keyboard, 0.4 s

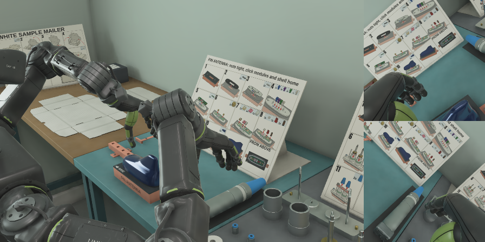R 29 486 817, 1 100 0, 68 -1 73, 96, tips 15 -12 123, 21 106 124, 4 106 125, -13 107 122, -28 104 102. L -129 494 1037, 4 100 -2, -83 2 -56, 61, tips 15 -9 124, 21 -85 125, 4 -85 125, -13 -85 122, -28 -87 109. Base. Camera 641, -2 40 92, 100 6 0

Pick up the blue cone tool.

R> d6 f3 s3 L> d6 f1 s3 x1 B 17 -40 0.0
